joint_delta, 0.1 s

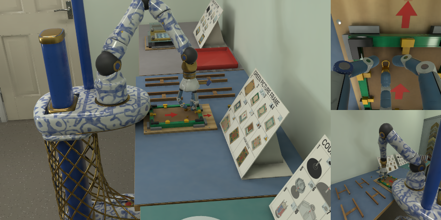R joints -50 42 -57 128 57 42 73, 413 18 48, -1 1 -100, -50 -86 0, 25, tips 0 -22 146, 19 11 147, -16 9 143. Torso joints 588. Base. Camera 217 -1694 901, 4 89 -45, 100 -7 -4

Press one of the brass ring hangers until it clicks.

R509505513501517487487505t500501500i500500500m494504507 T499 B500500500
